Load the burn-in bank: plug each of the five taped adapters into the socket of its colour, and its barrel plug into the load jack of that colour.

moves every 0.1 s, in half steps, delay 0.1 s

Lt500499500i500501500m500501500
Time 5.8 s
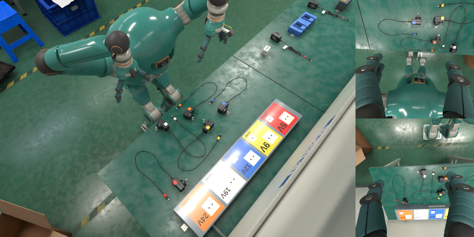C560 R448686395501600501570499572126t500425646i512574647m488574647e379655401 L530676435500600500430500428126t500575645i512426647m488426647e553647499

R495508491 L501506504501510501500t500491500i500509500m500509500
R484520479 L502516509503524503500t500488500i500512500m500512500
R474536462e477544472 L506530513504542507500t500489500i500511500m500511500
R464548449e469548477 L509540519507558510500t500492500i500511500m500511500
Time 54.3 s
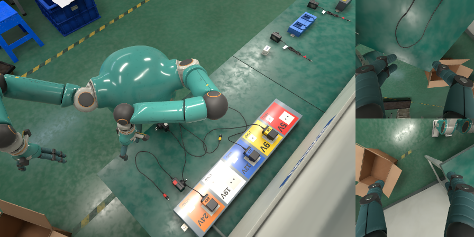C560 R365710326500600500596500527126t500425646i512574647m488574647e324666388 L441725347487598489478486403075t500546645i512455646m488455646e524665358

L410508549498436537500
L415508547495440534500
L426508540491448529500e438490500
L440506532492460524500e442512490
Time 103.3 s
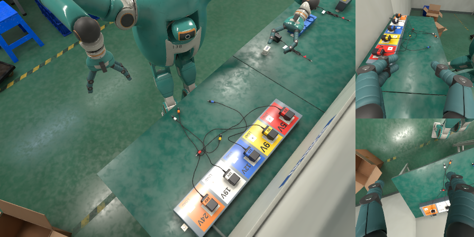C560 R432671387500600500588500547126t500425646i512574647m488574647e384613448 L612700465443550435425500566068t500543645i512458646m488458646e616676568

B514471571
B513473567
B511476559
B509479549
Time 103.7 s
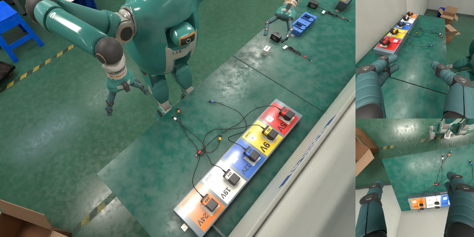C560 R449671369500600500578500563126t500425646i512574647m488574647e392613416 L611700480456550425414500551068t500543645i512458646m488458646e592676583

B506484537
B504490523
B502497509
hold
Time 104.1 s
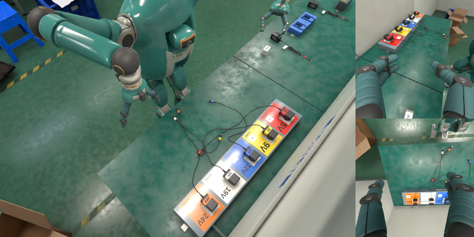C560 R462671359500600500569500572126t500425646i512574647m488574647e399613399 L609700489466550421408500540068t500543645i512458646m488458646e578676589

hold
hold
hold
hold
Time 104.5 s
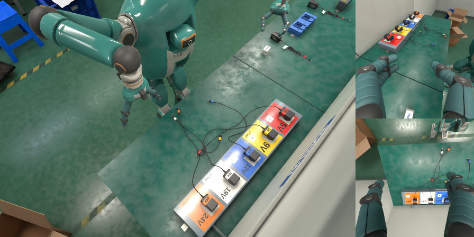C560 R462671360500600500570500572126t500425646i512574647m488574647e399613400 L609700489465550421408500540068t500543645i512458646m488458646e578676589

hold
hold
hold
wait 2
R500502500
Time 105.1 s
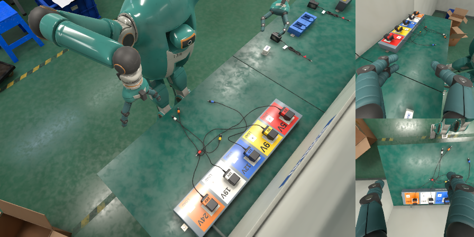C560 R462671359500600500570500572126t500425646i512574647m488574647e399613399 L609700489465550421408500540068t500543645i512458646m488458646e578675589

R497504500501496499500
R492510500503490497500
R490518501503486494500
R490524501505482493500
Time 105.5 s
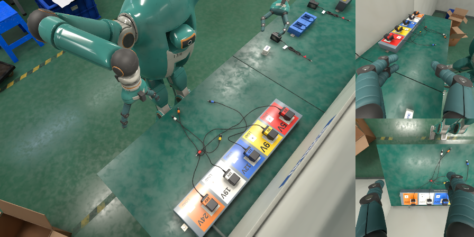C560 R461672359501600501566498575126t500425646i512574647m488574647e397615398 L609700489465550421408500540068t500543645i512458646m488458646e578675589

R493530504506476492500
R497536508507470493500
R504542510508466490500e480554472
R515550516509458489500e482566465
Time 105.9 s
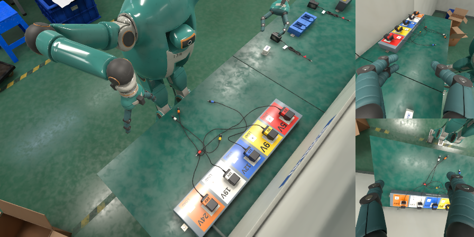C560 R460678360506600506552492585126t500425646i512574647m488574647e392623395 L609700489465550421408500540068t500543645i512458646m488458646e578675589

R526554523508450488500e494570460
R535554530506446489500e504572456
R548552538505440488500e517574453
R563550546504432486500e532570449
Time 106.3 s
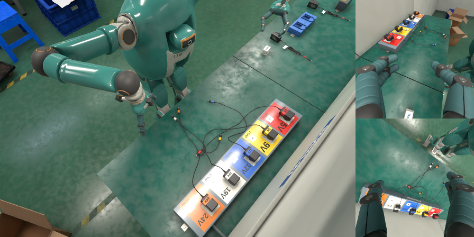C560 R466692367511598516511483598126t500425646i512574647m488574647e390639386 L609700489465550421408500540068t500543645i512458646m488458646e578675589

R570540553501428486500e546562450 Le500496500
R573538560498424489500e562558449
R576532566495422488500e576546453
R574524570492422488500e580532460
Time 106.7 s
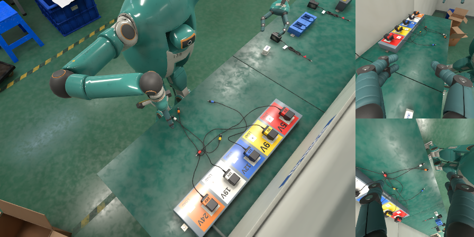C560 R482701379509597522455485588126t500425646i512574647m488574647e401653375 L609700489465550421408500540068t500543645i512458646m488458646e578675589

R569516573491422490500e588524466
R561512574489424491500e591514472
R553510571488426492500e592504479
R545506565486432494500e587496486
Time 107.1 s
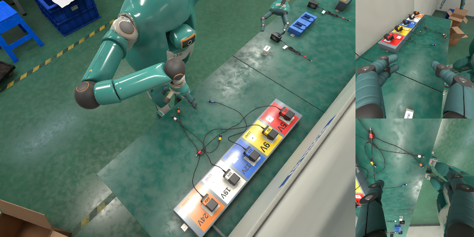C560 R497705395504598517412495547126t500425646i512574647m488574647e420659367 L609700489465550421408500540068t500543645i512458646m488458646e578675589

R537502559485438495500e580490493
R528502552485444498500e574486498
R520502544487452498500e562484503
R515502535489460499500e551486503
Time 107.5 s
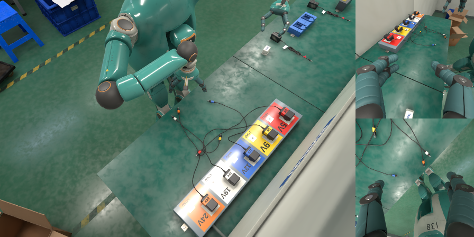C560 R504705406501600508400500507126t500425646i512574647m488574647e439657365 L609700489465550421408500540068t500543645i512458646m488458646e578675589

R511502525492470500500e538488503
R506500516494480500500e525490504
R502500509497490500500
R500500503499496499500
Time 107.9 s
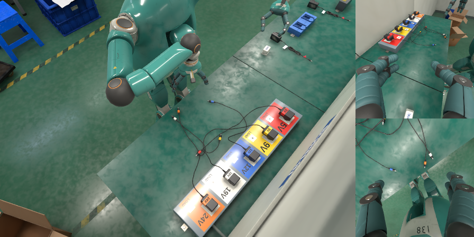C560 R507705413500600500402500482126t500425646i512574647m488574647e448654366 L609700489465550421408500540068t500543645i512458646m488458646e578675589

hold
hold
R500504500
R500526500
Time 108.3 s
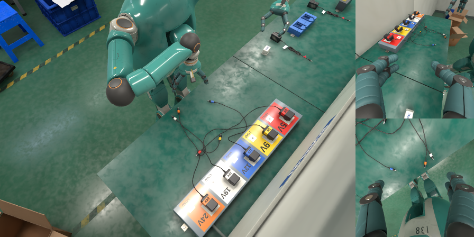C560 R507706413500600500402500481126t500425646i512574647m488574647e448654366 L609700489465550421408500540068t500543645i512458646m488458646e578675589

R500552500
R501580501
R500598503501500501500
R499598501
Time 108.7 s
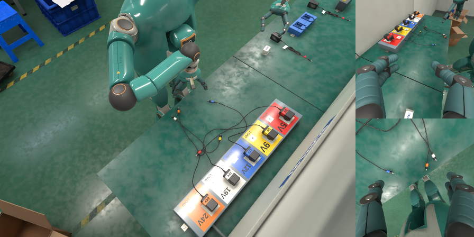C560 R507719413500600500402500481126t500425646i512574647m488574647e449660365 L609700489465550421408500540068t500543645i512458646m488458646e578675589

R500586500
R500566500e500532503
R500544500
R500522500
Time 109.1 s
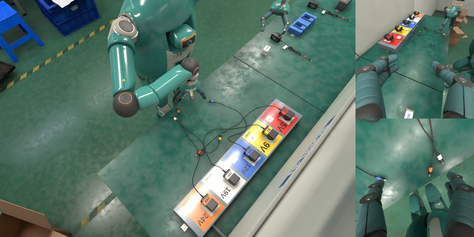C560 R507736413499600500402499481126t500425646i512574647m488574647e449672365 L609700489465550421408500540068t500543645i512458646m488458646e578675589

hold
hold
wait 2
R499518501500510500500
R497538500499518499500
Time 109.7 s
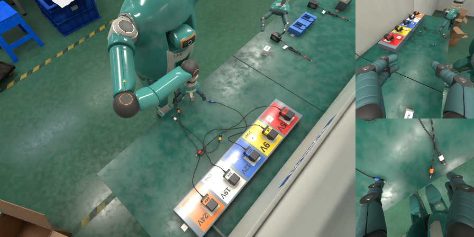C560 R507738413499600500402500481126t500425646i512574647m488574647e449673366 L609700489465550421408500540068t500543645i512458646m488458646e578675589

R497550500499514499500
R500552500
R500550500
R500544500
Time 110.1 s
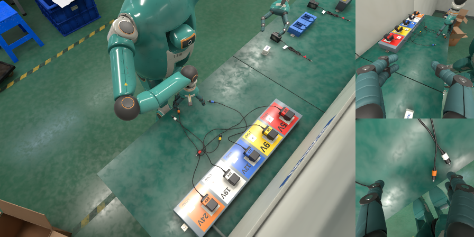C560 R506749413500600500400500491126t500425646i512574647m488574647e448680367 L609700489465550421408500540068t500543645i512458646m488458646e578675589

R500534500
R503524500
R507514502
R514504501
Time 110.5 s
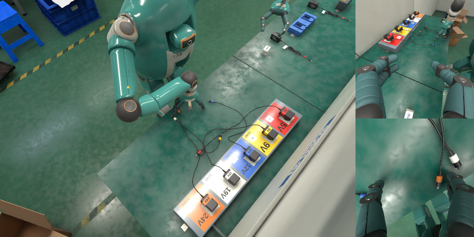C560 R507757413500600499400500490126t500425646i512574647m488574647e448684368 L609700489465550421408500540068t500543645i512458646m488458646e578675589

R524500500
R532500503
R538500503
R538500503
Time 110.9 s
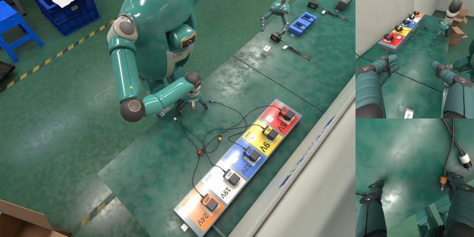C560 R511757413500600499400500490126t500425646i512575646m488575646e452685369 L609700489465550421408500540068t500543645i512458646m488458646e578675589

R538500503
R535500503
R521500502
hold
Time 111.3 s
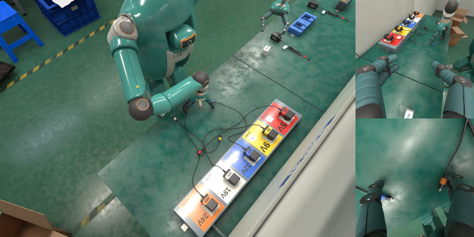C560 R520757414500600500400500490126t500425646i512575646m488575646e459687371 L609700489465550421408500540068t500543645i512458646m488458646e578675589

R500500500i500499500
hold
Ri500499501
R500490500t500507500i500492500m500492500
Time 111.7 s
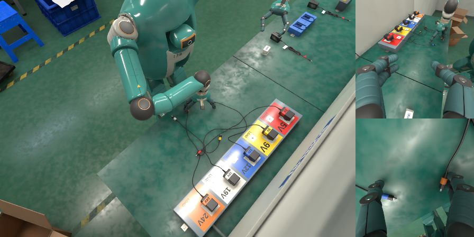C560 R521757414500600500400500490126t500425646i512574646m488575646e460687371 L609700489465550421408500540068t500543645i512458646m488458646e578675589

R500470500t500512500i500487500m500487500
R492458497500502500500t500511500m500488500
R475460493500510500500t500509500i500489500m500489500
R459468491500516500500t500507500i500488500m500488500e464472484
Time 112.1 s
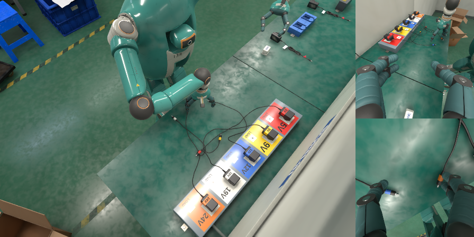C560 R520753414500600500400500491113t500434646i512564647m488564647e459684370 L609700489465550421408500540068t500543645i512458646m488458646e578675589

R450478489500520500500t500506500i500488500m500488500
R450486489501520501500t500506500i500489500m500489500
R454492491501518501500t500506500i500488496m500488496
R468494494500512500500t500507500i500488492m500488492
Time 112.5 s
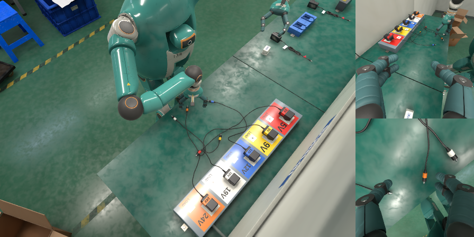C560 R510746412500600500400500505089t500443646i512550647m488550647e450679367 L609700489465550421408500540068t500543645i512458646m488458646e578675589

R486498496500506500500t500508499i500487486m500487486
Rt500509497i500489487m500489487
Rt500510494i500490492m500490492
Rt500510491i500490497m500490497
